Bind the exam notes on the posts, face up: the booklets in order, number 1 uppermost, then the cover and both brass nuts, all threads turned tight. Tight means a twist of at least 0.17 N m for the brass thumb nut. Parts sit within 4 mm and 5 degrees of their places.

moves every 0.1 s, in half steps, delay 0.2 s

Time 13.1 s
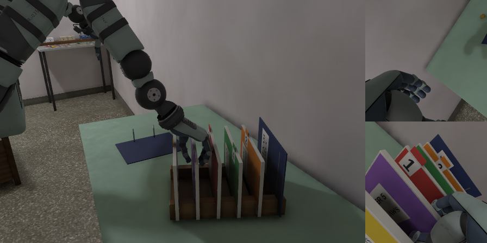C522 R506590418500600500600500502018t513524604i518555606m503555605r490555602e444483422 L419551572500600500402500479050t513492605i518430605m503429605r490429602e354470521

hold
hold
hold
Rt500503500i500496500m500496500r500496500
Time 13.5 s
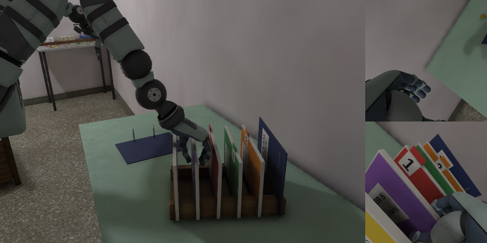C522 R506590418500600500600500502018t513524604i518555606m503555605r490555602e444483422 L419551572500600500402499479050t513492605i518430605m503429605r490429602e354470521

Rt500505500i500494500m500495500r500495500
Ri500494500m500495500r500494500
Rt500504500i500494500m500495500r500494500
Rt500504500i500494500m500495500r500494500
Rt500504500i500493500m500494500r500494500
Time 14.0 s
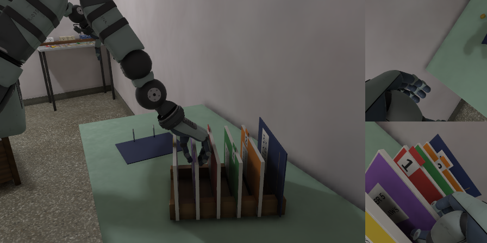C522 R506590418500600500600500502008t513528604i518549606m503550605r490550602e444483422 L419551572500600500402500479050t513492605i518430605m503429605r490429602e354470521

Rt500500499i500499499m500494500r500499500
Rt500508498i500495498m500499499r500498499
Rt501515495i499494497m500499498r500497499
Rt502521492i499493496m500498497r500497499
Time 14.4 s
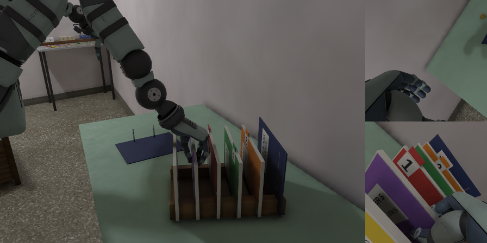C522 R506590418500600500600500502005t513527605i518545606m503545606r489545603e444483422 L419551572500600500402500479050t513492605i518430605m503429605r490429602e354470521

R499482498t502519493i499493496
R499450498r501497499
R498426512i500493496
R495422536m500498499
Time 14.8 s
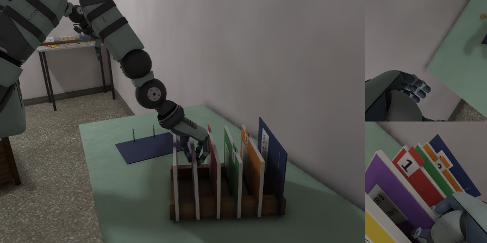C522 R506589418500600500600500502003t512529605i517544606m503545605r489545603e443482421 L419551572499600500402499479050t513492605i518430605m503429605r490429602e354470521

R496436563e456474501
R498452585t501516494i499489495e474484496
R499462596e485492502
R499464600e495498503
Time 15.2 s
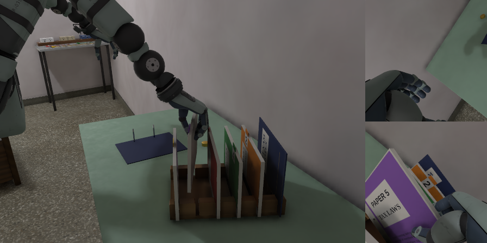C522 R505574426500600500600500502003t514530604i518547606m503545605r490544602e432475421 L418551572500600500402500479050t513492605i518430605m503429605r490429602e354470521

R497462601e500504506
R495462599e505510512
R492466598501500502500e508516521
R485476598506502508500e516520524
